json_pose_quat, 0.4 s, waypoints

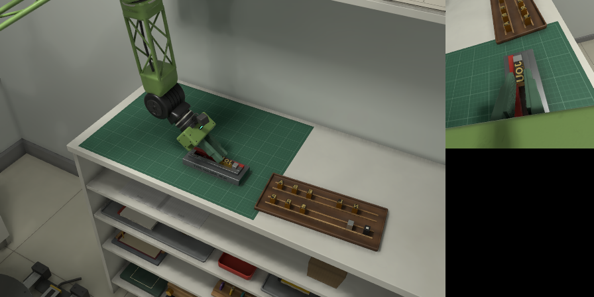R 920 -30 48, 58 -55 -60, -69 -73 0, 16. Base. Camera 664 -961 924, 20 73 -65, 97 -25 1
{"arm": {"position": [0.920, -0.030, 0.048], "rotation": [0.166, 0.830, -0.330, 0.417], "gripper": 0.016}, "base": [0.000, 0.000, 0.000]}

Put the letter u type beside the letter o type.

{"arm": {"position": [0.920, -0.031, 0.044], "rotation": [0.167, 0.830, -0.330, 0.417], "gripper": 0.000}}
